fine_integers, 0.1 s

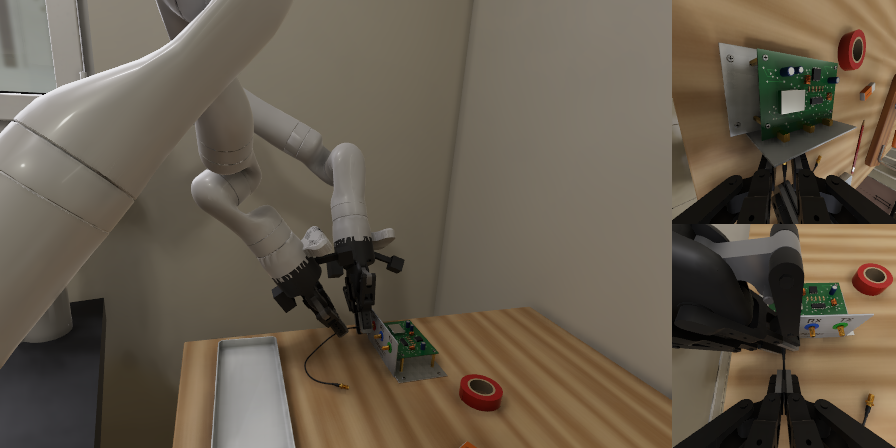R 549 -74 52, 57 -13 -81, -22 -98 0, 1. L 602 -77 51, -11 -57 -82, -15 -80 58, 16. Camera 236 -654 425, 44 85 -28, 89 -45 5
54853,-7412,5213,29068,-3162,9422,100,60205,-7675,5051,25185,-2362,-829,1607

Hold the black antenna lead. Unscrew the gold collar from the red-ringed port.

54848,-7429,5209,29074,-3155,9427,49,60253,-8041,5295,27753,-2635,-422,1607
